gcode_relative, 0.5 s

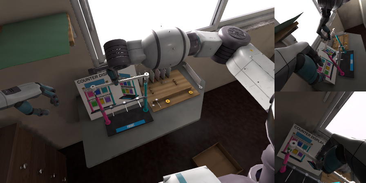R 636 313 370, -1 -1 -100, 99 14 -1, 1, tips 22 46 153, 30 67 155, 6 67 155. L 508 585 419, 15 -14 -98, -69 70 -21, 24, tips 21 -35 153, 30 -80 155, 6 -80 155. Base. Camera 132 279 865, 63 -9 -77, -21 -98 -5

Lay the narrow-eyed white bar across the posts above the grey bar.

T1 G91 G1 X-2.6 Y4.6 Z-0.9 A0.0 B0.0 C0.0 S0.0
T2 G91 G1 X0.0 Y0.0 Z0.0 A0.0 B0.0 C0.0 S24.7
